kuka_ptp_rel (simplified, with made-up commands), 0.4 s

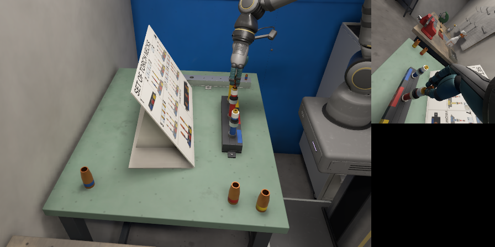R joints 27 6 10 114 41 64 -108, 421 2 177, 4 -1 -100, 32 95 1, 3, tips 13 30 104, 20 45 106, 5 47 105. Torso joints 569. Base. Camera 506 747 627, 7 -76 -64, -100 -9 0

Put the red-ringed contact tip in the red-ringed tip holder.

PTP_REL {A1 1.73, A2 -14.83, A3 9.61, A4 14.33, A5 -6.79, A6 -28.23, A7 49.06}
GRIP(0.0)
SET_middle({middle_x 0.1, middle_y 0.5, middle_z 1.1})
